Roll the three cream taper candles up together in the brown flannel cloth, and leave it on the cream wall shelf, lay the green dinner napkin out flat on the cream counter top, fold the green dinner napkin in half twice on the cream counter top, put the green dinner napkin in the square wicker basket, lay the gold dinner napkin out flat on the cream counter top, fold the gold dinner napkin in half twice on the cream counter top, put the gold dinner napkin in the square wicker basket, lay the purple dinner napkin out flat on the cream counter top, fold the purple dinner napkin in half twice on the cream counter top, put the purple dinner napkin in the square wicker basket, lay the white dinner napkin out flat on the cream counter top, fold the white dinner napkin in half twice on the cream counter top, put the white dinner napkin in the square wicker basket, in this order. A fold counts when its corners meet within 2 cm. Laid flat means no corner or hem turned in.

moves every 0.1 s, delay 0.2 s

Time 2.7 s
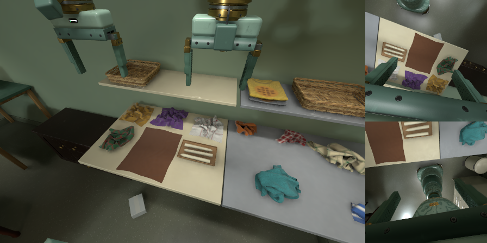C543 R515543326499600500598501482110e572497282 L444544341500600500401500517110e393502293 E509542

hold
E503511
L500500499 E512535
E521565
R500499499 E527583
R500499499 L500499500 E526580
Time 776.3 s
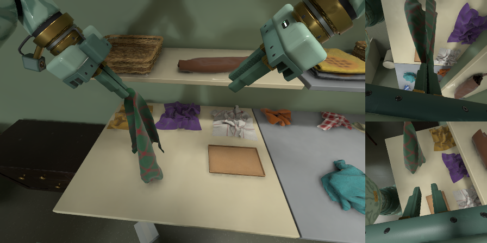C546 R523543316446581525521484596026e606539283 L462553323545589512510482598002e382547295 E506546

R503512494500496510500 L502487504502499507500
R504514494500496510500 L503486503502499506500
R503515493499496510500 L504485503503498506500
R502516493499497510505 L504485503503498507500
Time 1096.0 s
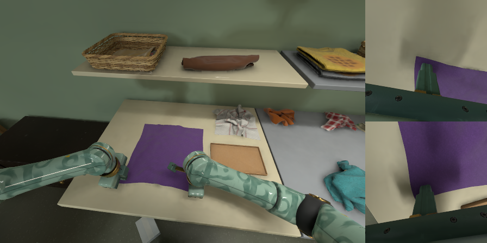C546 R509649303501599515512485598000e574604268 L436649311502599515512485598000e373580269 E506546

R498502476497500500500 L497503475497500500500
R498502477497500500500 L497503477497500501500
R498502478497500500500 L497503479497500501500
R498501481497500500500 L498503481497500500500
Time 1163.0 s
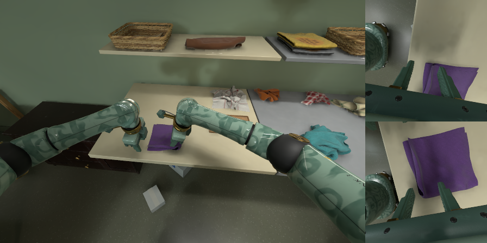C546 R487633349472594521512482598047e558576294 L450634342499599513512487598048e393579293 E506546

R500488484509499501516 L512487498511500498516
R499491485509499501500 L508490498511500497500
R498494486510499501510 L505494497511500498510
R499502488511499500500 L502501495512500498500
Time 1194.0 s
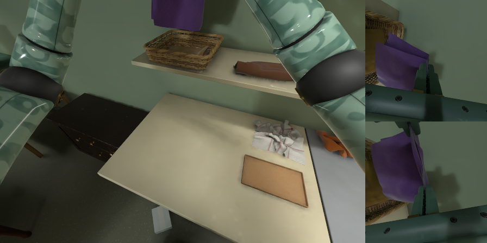C546 R506502382499524597508403524002e556533301 L477503390532525591508403524003e421544314 E506546

R509509521503502499500 L511508524503503499500
R509508521503503499500 L510508523503503499500
R508508520503503499500 L509507522504502498500
R508508518503502499500 L509507520504502498500
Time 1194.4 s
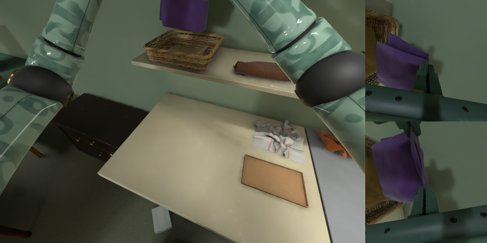C546 R510505392503520598507402520002e556534301 L482506402537522591508402520003e425545315 E506546

R508508518503502499500 L510508519503502499500
R508508518503502499500 L510508519503502499500
R507509518 L509508520503502498500
R507509516502501499500 L508508518503502498500
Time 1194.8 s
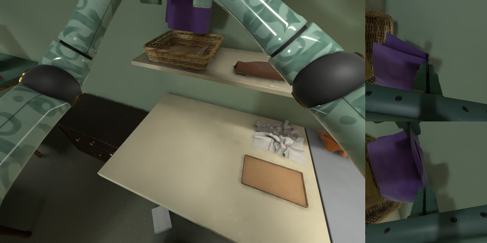C546 R514509401507516598507401515002e555534301 L486510411540517590507401516003e430544316 E506546

R506506512503501499500 L506506514
R503504508502501499500 L505503508502501499500
R501502503 L502500503
hold
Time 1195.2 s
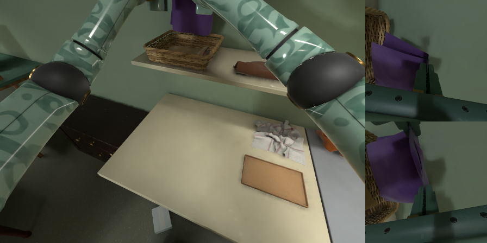C546 R517513408509512599505401512002e553534301 L489514419542513590505401512003e435543316 E506546

hold
hold
hold
hold
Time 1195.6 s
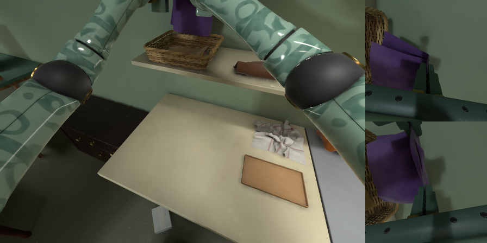C546 R517513409510512599505401511002e552534301 L490514420543512589505401511003e436543316 E506546

hold
R499498499 L500498499
hold
hold
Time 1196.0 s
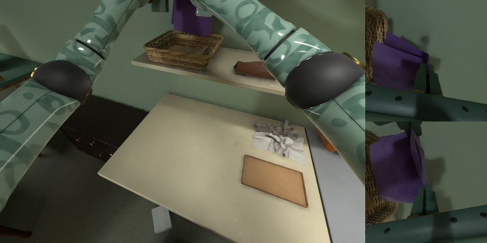C546 R517514409510512599505401512002e552534301 L490514420543512589505401511003e436543316 E506546

hold
hold
hold
hold
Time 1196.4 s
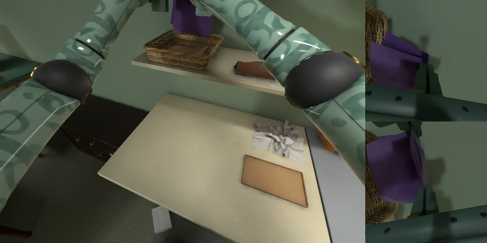C546 R517513409510512599505401512002e551534301 L490514420543512589505401511003e436542316 E506546

hold
hold
hold
hold
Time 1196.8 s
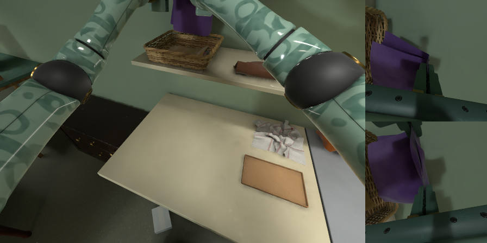C546 R517513409510512599505401511002e551534301 L490514420543512589505401511003e436542316 E506546

hold
hold
R502502501501501500500 L502502501501501500500
R504506503502502500500 L504506504501502500500
